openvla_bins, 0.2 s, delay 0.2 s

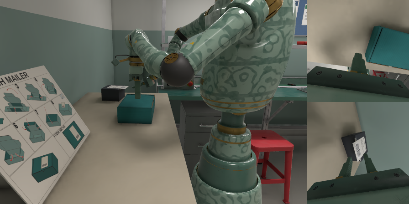R -124 -112 1317, -89 36 28, -42 -89 -19, 35. L -62 -26 873, -1 96 27, 6 -27 96, 0. Base. Camera 361, 1 -96 -28

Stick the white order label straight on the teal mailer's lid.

117 131 130 128 127 132 75 128 128 128 128 128 128 0 128 128 128
